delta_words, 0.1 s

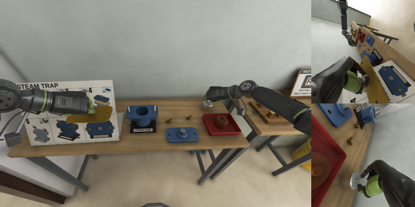R 322 486 547, 9 81 57, -99 0 17, 10, tips 15 29 124, 16 65 125, 6 43 74, -10 40 66, -21 39 59. L -258 347 323, -3 82 58, -100 0 -4, 6, tips 15 -31 124, 16 -59 125, 7 -45 63, -10 -43 56, -22 -41 51. Base. Head -2 43. Camera 559, 0 68 73, 100 0 0

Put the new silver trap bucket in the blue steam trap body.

R down 8 close 2t500500500i500499500m500501500r500500500l500500500 L up 2 tipaway 0 close 6t502474490i505525488m500500500r500500500l500500500 B500500500 E500500
